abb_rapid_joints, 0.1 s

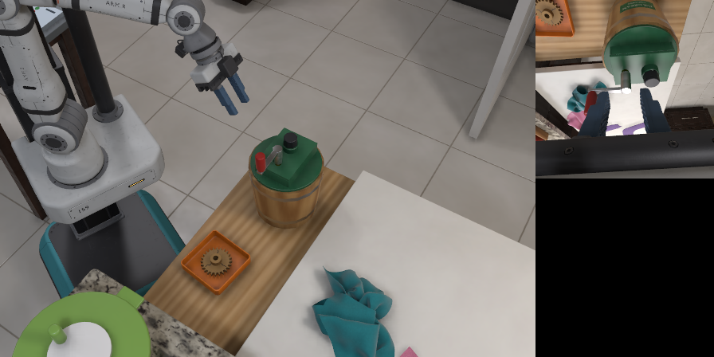R joints -53 -6 109 -18 51 36, 384 335 350, 45 20 -87, -41 91 -1, 34. Torso joints 380. Camera 1208 -97 1306, -51 31 -80, 55 84 -2
MoveAbsJ [-52.5,-5.8,109.0,-17.8,51.5,35.9], vmax, fine, tool0;
g_MoveTo 34.3;
Set_torso [380.0];

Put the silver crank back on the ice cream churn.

Stop;
